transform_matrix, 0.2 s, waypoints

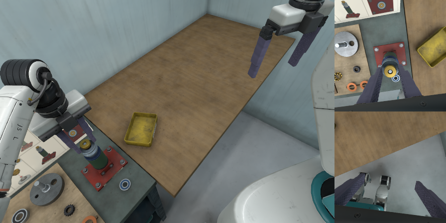R 410 -161 316, 0 0 -100, 0 -100 0, 128. L 432 427 192, -1 0 -100, 49 -87 0, 40. Base. Camera 95 249 658, 61 -16 -78, -31 -95 -6
right matrix: 1.000 0.000 0.000 0.410 0.000 -1.000 0.001 -0.161 0.000 -0.001 -1.000 0.316; gripper: 0.128
left matrix: 0.869 0.494 -0.005 0.432 0.494 -0.869 0.002 0.427 -0.004 -0.004 -1.000 0.192; gripper: 0.040
base: 0.000 0.000 0.000

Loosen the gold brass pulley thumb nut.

left matrix: 0.868 0.496 -0.005 0.432 0.496 -0.868 0.002 0.427 -0.004 -0.004 -1.000 0.192; gripper: 0.000
